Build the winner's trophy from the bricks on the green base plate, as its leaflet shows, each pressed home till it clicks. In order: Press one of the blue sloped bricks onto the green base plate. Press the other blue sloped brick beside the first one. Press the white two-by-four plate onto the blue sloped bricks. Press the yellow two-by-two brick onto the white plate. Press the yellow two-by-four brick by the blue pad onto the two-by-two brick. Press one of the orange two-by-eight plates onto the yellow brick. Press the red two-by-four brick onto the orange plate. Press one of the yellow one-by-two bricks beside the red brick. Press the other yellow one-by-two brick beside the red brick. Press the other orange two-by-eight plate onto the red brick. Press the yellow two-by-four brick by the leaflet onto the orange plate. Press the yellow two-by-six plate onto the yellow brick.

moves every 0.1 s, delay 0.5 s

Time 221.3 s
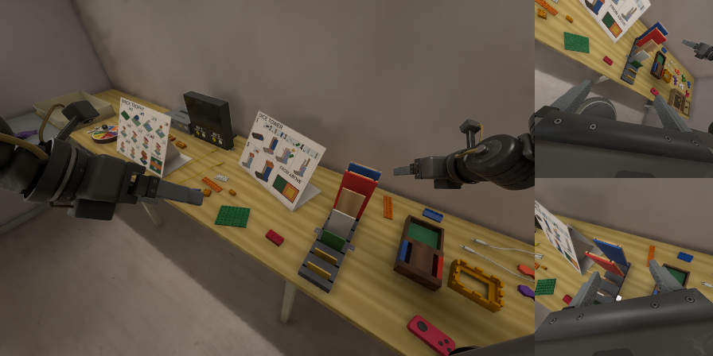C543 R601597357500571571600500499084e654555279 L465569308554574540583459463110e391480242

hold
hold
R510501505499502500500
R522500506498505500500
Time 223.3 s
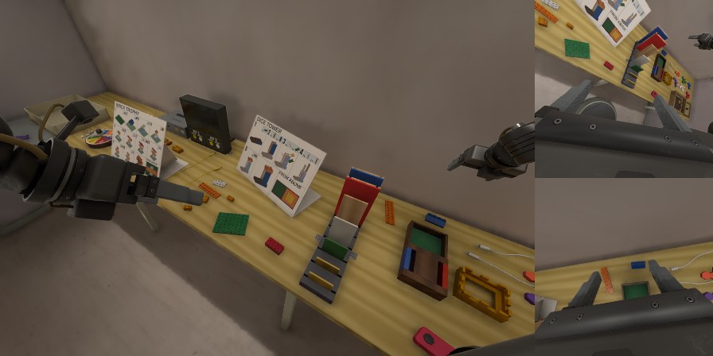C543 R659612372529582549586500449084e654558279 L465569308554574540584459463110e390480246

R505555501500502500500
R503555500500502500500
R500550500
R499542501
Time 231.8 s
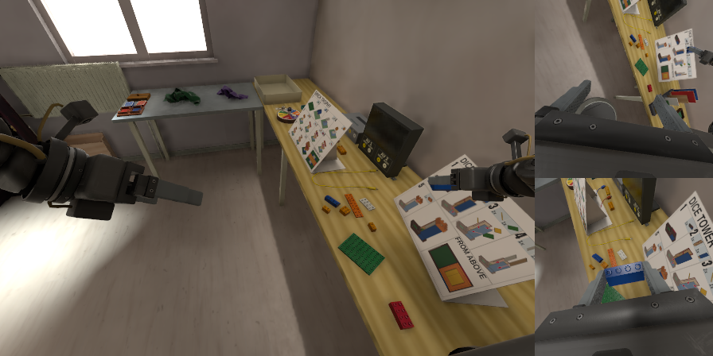C543 R618597349502570571600500498062e660557256 L465569308554574540583459463110e390480247

hold
hold
R494500498498497500500
R489501495496494500500
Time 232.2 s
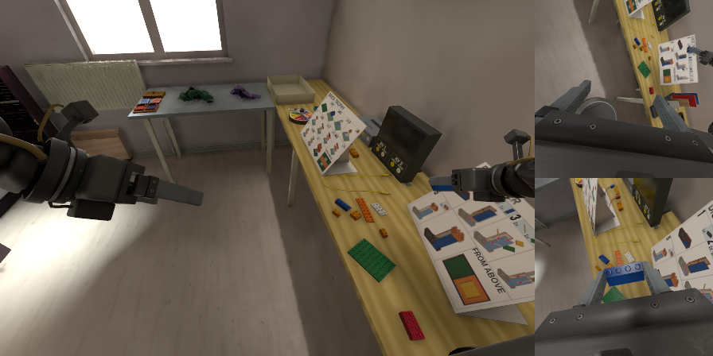C543 R619597349502570571600500498062e660557258 L465569308554574540583459463110e390480245

R485501493493491500500
R482502492491488499500
R480503492489486499500
R478505491489485498500
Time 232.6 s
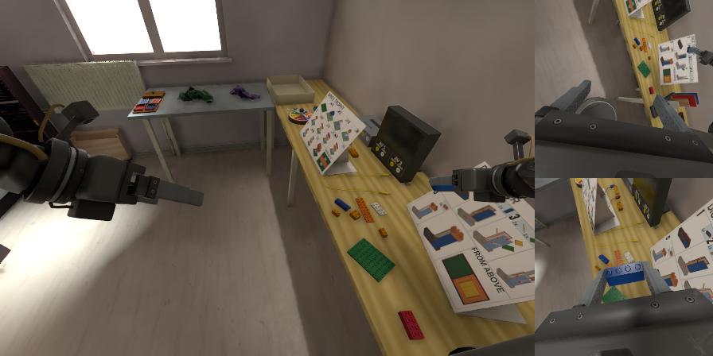C543 R619598349501571571600500498062e660557258 L465569308554574540584459463110e390480246

R478508490489485497500
R477514489489484497500
R478524489489485497500
R479535489489485496500
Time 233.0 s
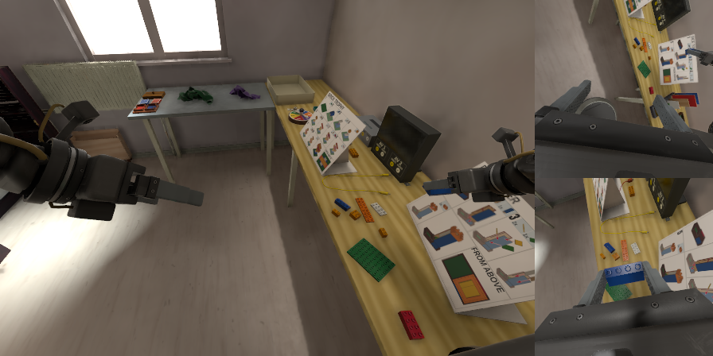C542 R612598346492578562599500513062e659557261 L465569308554574540584459463110e390480246

R482545490491487496500
R485551493493490497500
R489554494495493497500
R493555495497494498500
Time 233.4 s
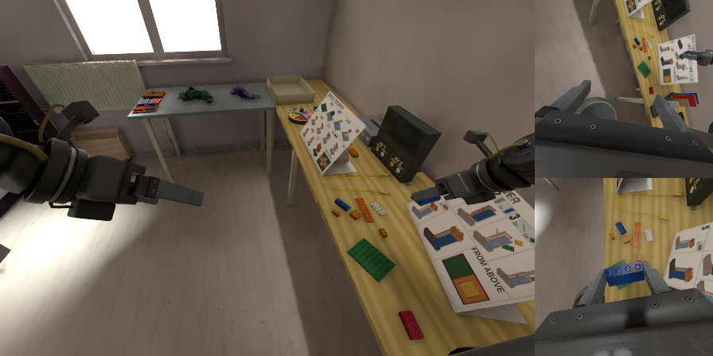C543 R603603342483587546594500535062e657556270 L465569308554574540584459463110e390480246

R495556496498495499500
R497555498499497499500
R498556499499498499500
R499553499e494513510
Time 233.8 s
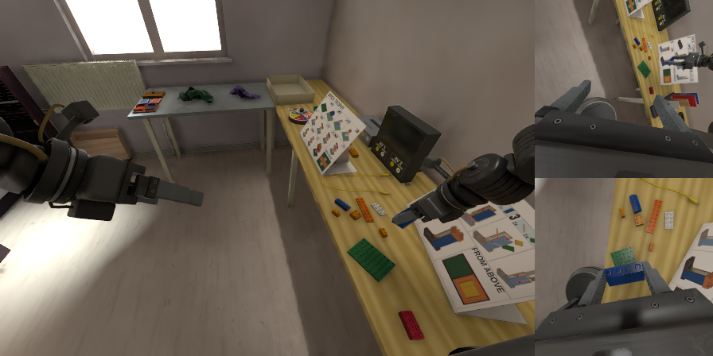C543 R595623338481593532586500550062e655558278 L465569308554574540584459463110e390480246

R500549499500499499500
R501541500500499499500
R500530500
R500520500
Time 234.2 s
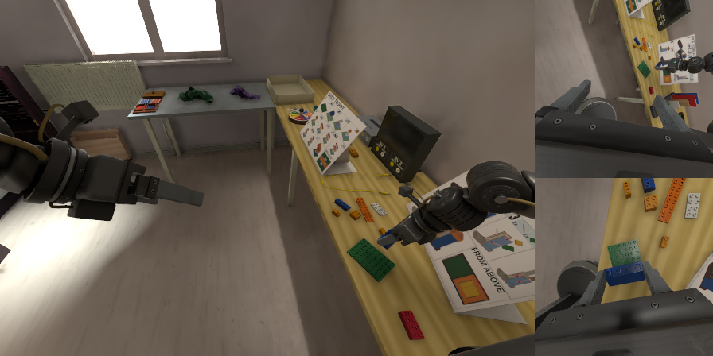C542 R593646337482594527583500556062e653564282 L465569308554574540584459463110e390480246

R500510500
hold
hold
hold
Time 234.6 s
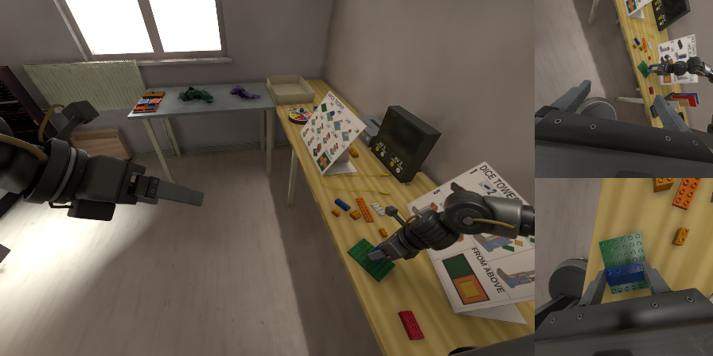C543 R593666336482595526582500557062e651570286 L465569308554574540584459463110e390480246

hold
hold
hold
hold
hold
